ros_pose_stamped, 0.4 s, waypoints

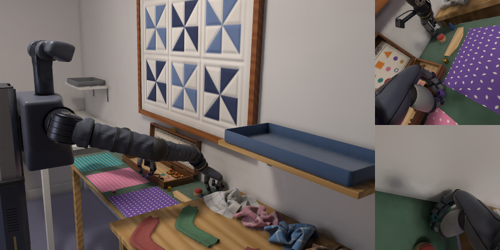R 730 -206 16, 1 0 -100, 91 -41 1, 13, tips 16 33 124, 23 61 125, 6 61 125, -10 43 56, -22 42 51. L 498 38 64, 0 0 -100, -83 56 0, 12, tips 15 -33 124, 24 -59 125, 6 -61 125, -10 -41 57, -22 -41 51. Base. Camera -215 -1473 705, 52 82 -23, 85 -53 1
right_pose: {position: {x: 0.7297, y: -0.2061, z: 0.0161}, orientation: {x: 0.840, y: 0.543, z: 0.003, w: 0.004}}
right_gripper: {position: 0.0132}
right_thumb: {thumb_x: 0.0158, thumb_y: 0.0326, thumb_z: 0.1243}
right_index: {index_x: 0.0230, index_y: 0.0610, index_z: 0.1253}
right_middle: {middle_x: 0.0059, middle_y: 0.0606, middle_z: 0.1251}
right_ring: {ring_x: -0.0099, ring_y: 0.0431, ring_z: 0.0564}
right_little: {little_x: -0.0218, little_y: 0.0418, little_z: 0.0509}
left_pose: {position: {x: 0.4979, y: 0.0380, z: 0.0638}, orientation: {x: 0.467, y: -0.884, z: -0.001, w: 0.000}}
left_gripper: {position: 0.0118}
left_thumb: {thumb_x: 0.0154, thumb_y: -0.0334, thumb_z: 0.1241}
left_index: {index_x: 0.0241, index_y: -0.0588, index_z: 0.1253}
left_middle: {middle_x: 0.0060, middle_y: -0.0614, middle_z: 0.1246}
left_ring: {ring_x: -0.0099, ring_y: -0.0414, ring_z: 0.0570}
left_little: {little_x: -0.0217, little_y: -0.0413, little_z: 0.0515}
base: {forward: 0.0000, left: 0.0000, turn_left: 0.000}

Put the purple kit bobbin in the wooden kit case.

right_pose: {position: {x: 0.7299, y: -0.2062, z: 0.0157}, orientation: {x: 0.840, y: 0.543, z: 0.003, w: 0.005}}
right_gripper: {position: 0.0003}
right_thumb: {thumb_x: 0.0163, thumb_y: 0.0397, thumb_z: 0.1223}
right_index: {index_x: 0.0225, index_y: 0.0562, index_z: 0.1241}
right_middle: {middle_x: 0.0058, middle_y: 0.0568, middle_z: 0.1235}
right_ring: {ring_x: -0.0103, ring_y: 0.0426, ring_z: 0.0557}
right_little: {little_x: -0.0213, little_y: 0.0414, little_z: 0.0511}
left_pose: {position: {x: 0.5532, y: 0.0245, z: 0.0730}, orientation: {x: 0.552, y: -0.834, z: 0.001, w: 0.000}}
left_gripper: {position: 0.0000}
left_thumb: {thumb_x: 0.0165, thumb_y: -0.0436, thumb_z: 0.1211}
left_index: {index_x: 0.0229, index_y: -0.0530, index_z: 0.1234}
left_middle: {middle_x: 0.0059, middle_y: -0.0575, middle_z: 0.1230}
left_ring: {ring_x: -0.0105, ring_y: -0.0418, ring_z: 0.0567}
left_little: {little_x: -0.0211, little_y: -0.0408, little_z: 0.0518}
